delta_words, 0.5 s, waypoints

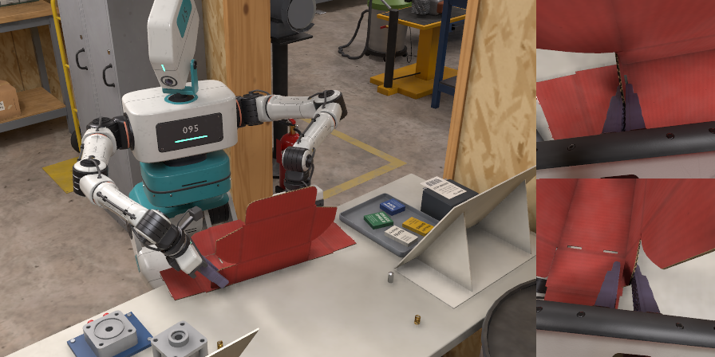R -135 959 1214, 50 81 30, 44 6 -90, 20. L 70 976 1368, 3 100 -9, -91 -1 -42, 2. Base. Camera 1812, -1 49 87, 100 2 0

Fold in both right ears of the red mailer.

R right 1 down 2 near 2 tipaway 0 L right 1 near 2 close 2 B500500500
